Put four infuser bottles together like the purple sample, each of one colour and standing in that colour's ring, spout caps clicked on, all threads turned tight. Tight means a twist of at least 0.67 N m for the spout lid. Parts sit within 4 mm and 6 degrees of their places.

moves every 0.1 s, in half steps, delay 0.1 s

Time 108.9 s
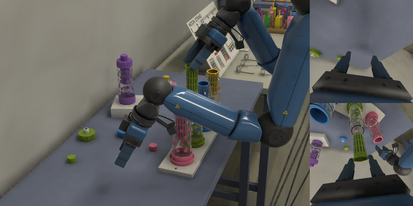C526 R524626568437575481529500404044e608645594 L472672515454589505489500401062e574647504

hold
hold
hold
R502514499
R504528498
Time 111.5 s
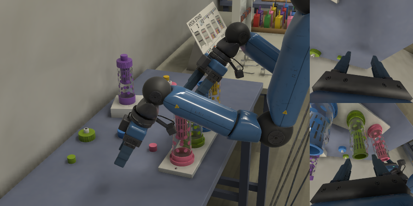C526 R524650568437575480529500404062e626648599 L470672516453588505489500401062e573647504

R491464525500506500500 L431510571501512508500
R486472548501508497500 L434508574501512508500
R482496569501512497500 L439508576501514508500
R476514585501514497500 L445508578504514509500
R473524594501516497500 L448508581504514509500
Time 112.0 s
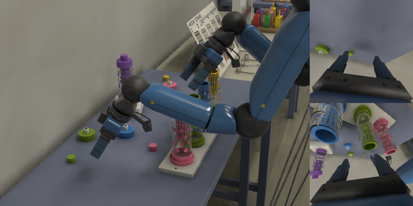C526 R520645580437576486522500402075e621647600 L451676537448585513476500403075e556641511

R471524600501518497500 L452510586503514507500
R473526599500518496500 L456510589503514507500
R474526601502518495500 L461510591504514509500
R472524601501518497500 L466508593504514509500
R472524601501518497500 L471508593503514507500
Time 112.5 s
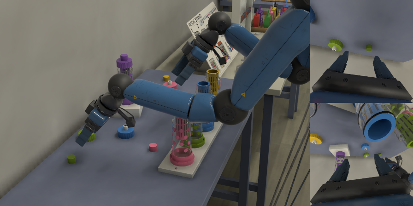C526 R512652608438579496506500400075e616647603 L438679561444580522464500407075e544634521

R474526601500518496500 L476508595503514507500
R473526599501518497500 L481510597503514507500
R474526596501518497500 L486510598503512507500
R477534588501516497500 L491506576502510506500
R479546579501514497500 L498502536
